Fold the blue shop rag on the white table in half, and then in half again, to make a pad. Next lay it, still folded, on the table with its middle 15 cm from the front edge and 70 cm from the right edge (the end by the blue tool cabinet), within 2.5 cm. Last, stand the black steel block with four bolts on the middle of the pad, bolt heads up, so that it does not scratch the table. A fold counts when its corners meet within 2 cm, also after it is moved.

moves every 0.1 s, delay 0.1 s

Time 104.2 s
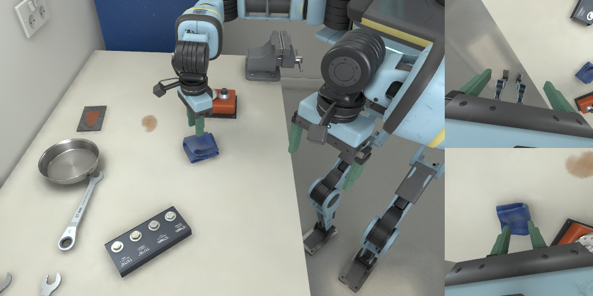C544 R481650420500600500452500588037e498591495 L543613351501600499433501574110e609569315

R516507495513508506540
R519511494515509507540
R516514495514508506532
R510518498509505504500
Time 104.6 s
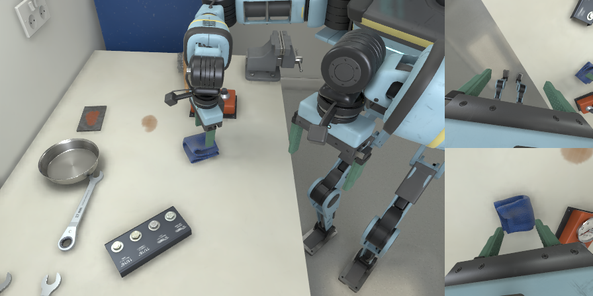C544 R487653418493598518462480590074e496592487 L543613351501600499433501574110e609569315

R504521500
R500519501
R499514501500500500494
R500507500501500500500
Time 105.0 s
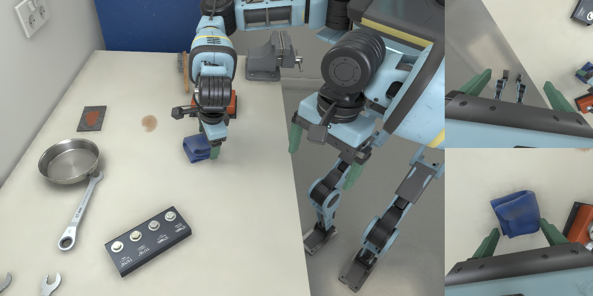C544 R489661418491597524465475590084e496596481 L543613351501600499433501574110e609569315

R501502498501500500493e499497495
R501500498502500501500
R500500498502500501500
hold
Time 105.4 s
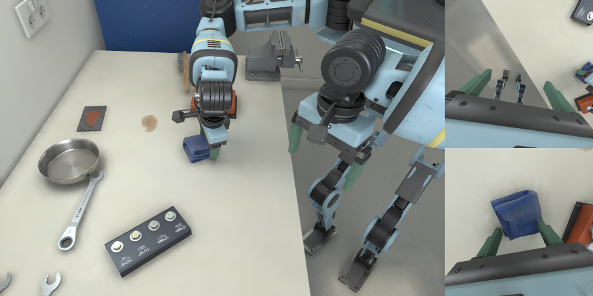C544 R489663417490596526466472590073e495596479 L543613351501600499433501574110e609569315

R500500500
hold
hold
R500496501501500500507
R499494502501500500527
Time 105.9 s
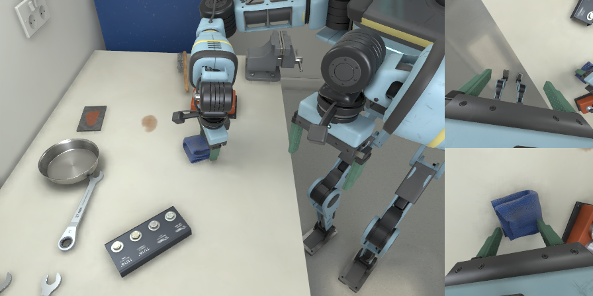C544 R489662417490596527466471589073e495596479 L543613351501600499433501574110e609569315

R497497505497500499500
R496501509493500498507
R497506508489500496500
R499508503487500495491
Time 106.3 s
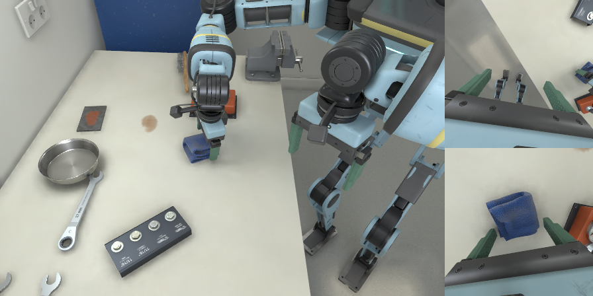C544 R488662420492598521465478591098e496595483 L543613351501600499433501574110e609569315

R500506499492500497500
R501502498498500499491
R501500497501500500500
R501500497502500501500
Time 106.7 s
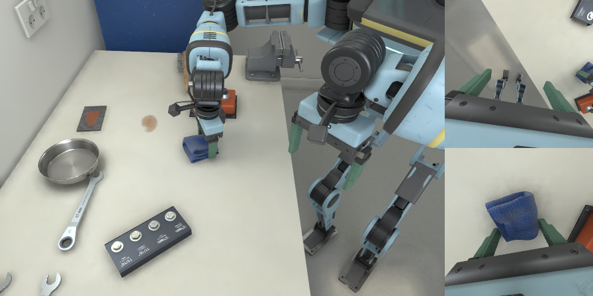C544 R488664420496599511465488593080e497596490 L543613351501600499433501574110e609569315

hold
hold
hold
R500499501499500500512
R499496502498500499515
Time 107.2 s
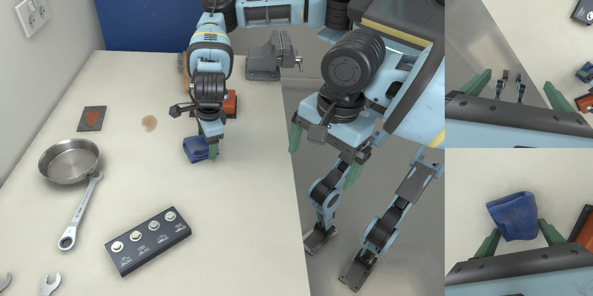C544 R488664419495599513465486593080e497596488 L543613351501600499433501574110e609569315

R499487501497500499500
R499478500497500499470
R495477499496500498500
R490480498495500498460
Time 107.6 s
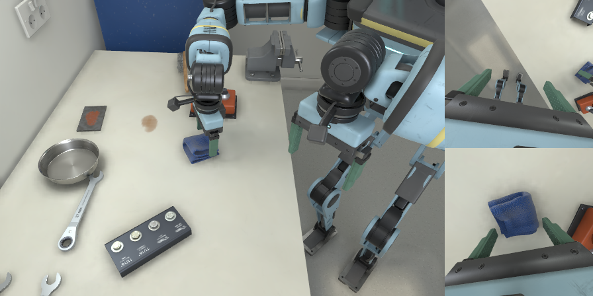C544 R488658420496600509464490593087e497594491 L543613351501600499433501574110e609569315

R488485498494500498463
R488490497494500498500
R493495498
hold
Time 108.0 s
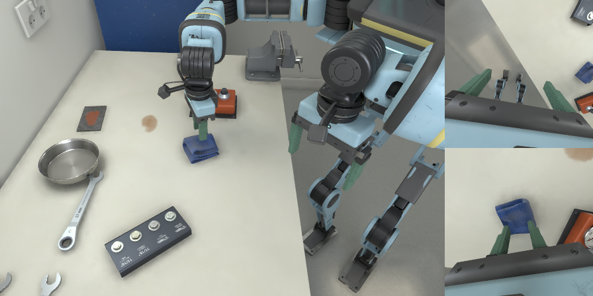C544 R483652419500600500464499593036e498592494 L543613351501600499433501574110e609569315

hold
R500500500
R500503500
R500515499
R500528499e500506497
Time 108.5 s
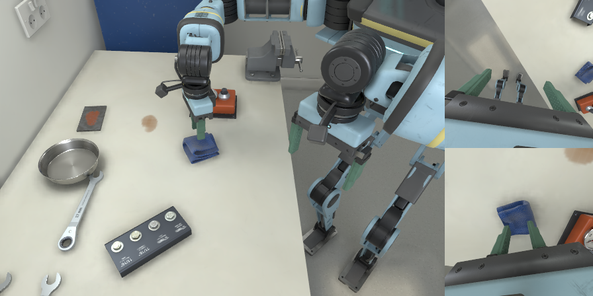C544 R483651418500600500464500593036e498592494 L543613351501600499433501574110e609569315

R500531499
R500525500
R500514500
R501505499
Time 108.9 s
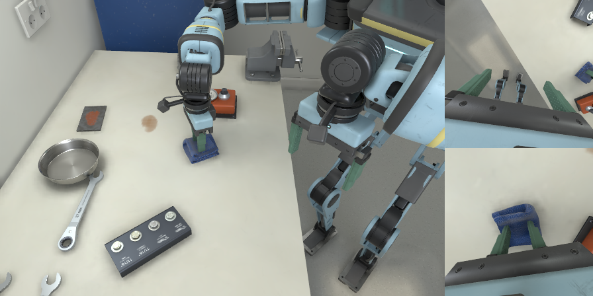C544 R483663418500600500464500593036e498596493 L543613351501600499433501574110e609569315

R504503495500500499500
R508503489
R514503482
R518503476
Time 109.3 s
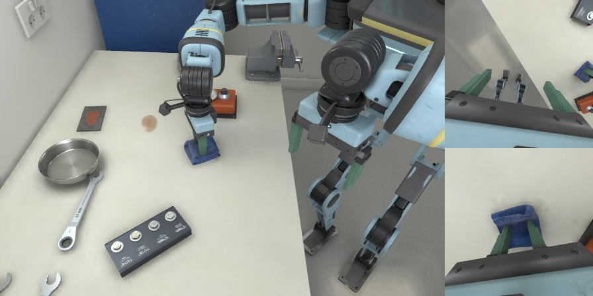C544 R484664416500600500464500593036e497596491 L543613351501600499433501574110e609569315

R521503472
R522503470e496502471
R523503468
R524502468
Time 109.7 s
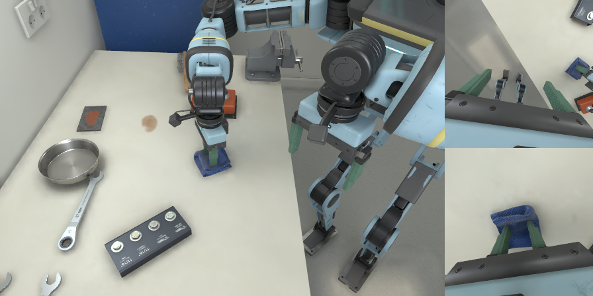C544 R492664405500600500464500593036e496598481 L543613351501600499433501574110e609569315

R524502468
R523503468
R521503471
R519502474
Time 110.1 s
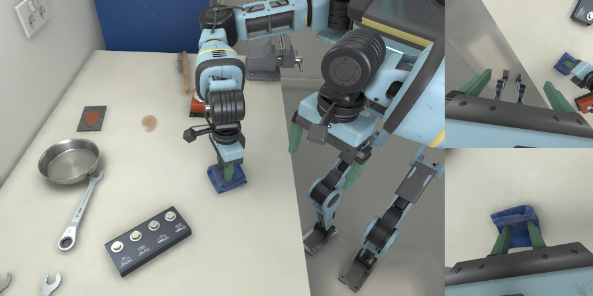C544 R502664391500600500464500593036e496600467 L543613351501600499433501574110e609569315

R515502479
R511501485
R506494492
R502486497500499500512e499491496
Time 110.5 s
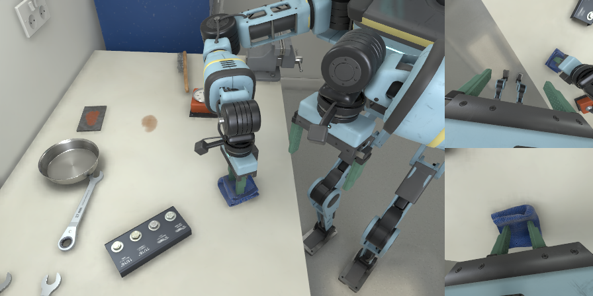C544 R508663382500600500464500593036e497601458 L543613351501600499433501574110e609569315

R500480500500497500500e498488499
R500477501500494500525e498488500
R500479500500491500500e498489501
R500482500500488500528
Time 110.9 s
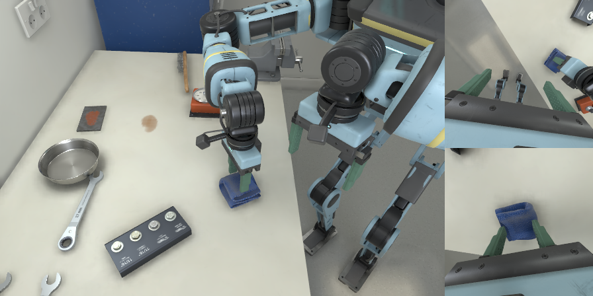C544 R509656381500600500460500592062e496597457 L543613351501600499433501574110e609569315

R500484500500487500500
R500485500500488500500
R500491500500493500500
R500497500
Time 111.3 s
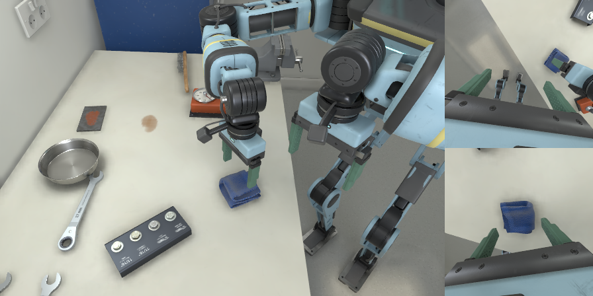C544 R509648381500600500444500583090e496593457 L543613351501600499433501574110e609569315

hold
hold
R506508495499505499477
R512516491499511499460
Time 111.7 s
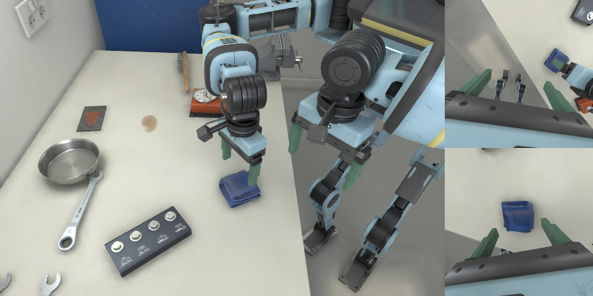C544 R509648381500600500443500582089e496593457 L543613351501600499433501574110e609569315

R514523489499513499463
R513526489499512499471
R509527493499509500500
R505524497499505500488e503510497
